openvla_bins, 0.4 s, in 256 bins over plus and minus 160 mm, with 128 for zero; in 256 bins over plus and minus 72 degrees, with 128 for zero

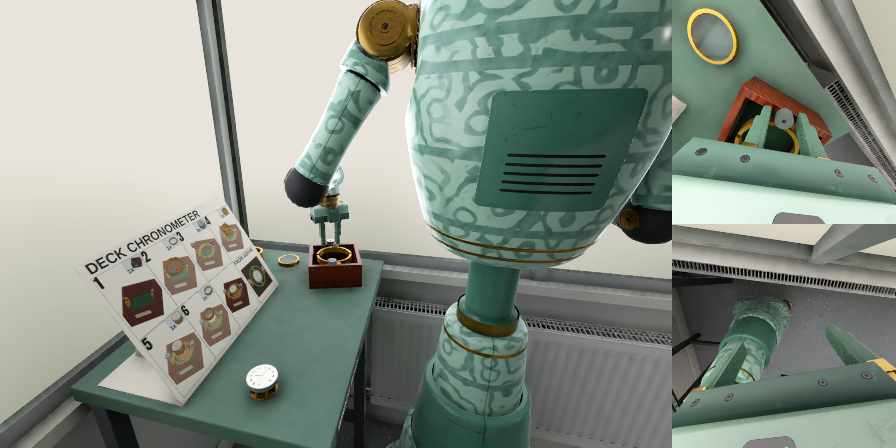R 554 17 921, 2 93 37, 100 -5 7, 110. L -18 53 1063, 2 93 37, 93 -15 33, 36. Base. Camera 517, -2 -93 -36

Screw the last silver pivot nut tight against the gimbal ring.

128 128 128 128 128 128 255 128 128 127 127 106 119 30 128 128 128
